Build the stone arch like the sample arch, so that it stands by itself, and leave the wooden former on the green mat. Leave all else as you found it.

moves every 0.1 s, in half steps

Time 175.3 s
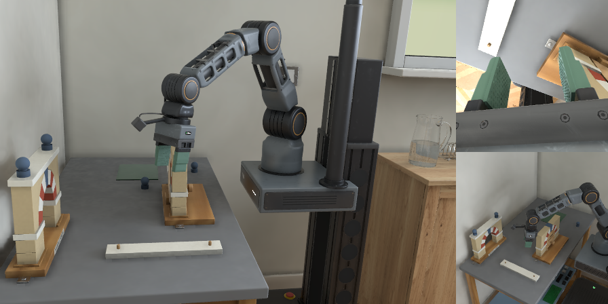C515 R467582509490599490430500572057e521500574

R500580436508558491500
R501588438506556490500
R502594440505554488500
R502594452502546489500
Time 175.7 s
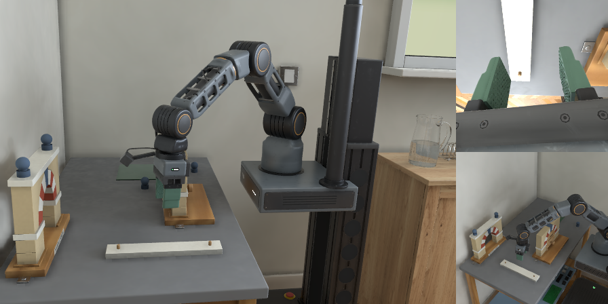C515 R468600495496600499465500594057e514515559

R502588467501536490500
R500572484498522496500
R500556494
R500530500
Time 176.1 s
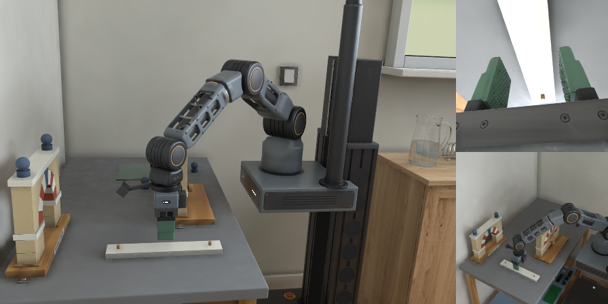C515 R468616491500600500482500598057e510526552

R500510500500500500500
hold
hold
R500514500
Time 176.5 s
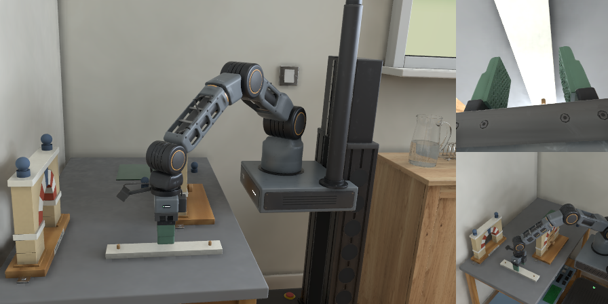C515 R468617491500600500482500598057e510527552

R500530500
R500538500
R500530500
R502522501
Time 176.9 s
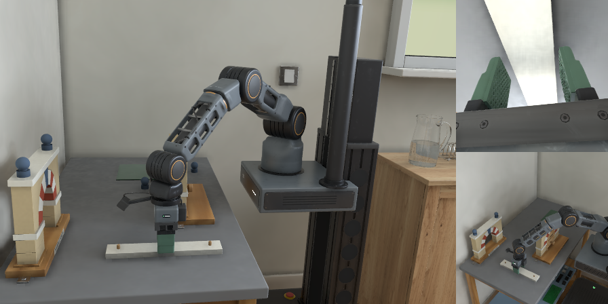C515 R468623491500600500482500598057e509531551

R500516500
R500510500
R499506502
hold
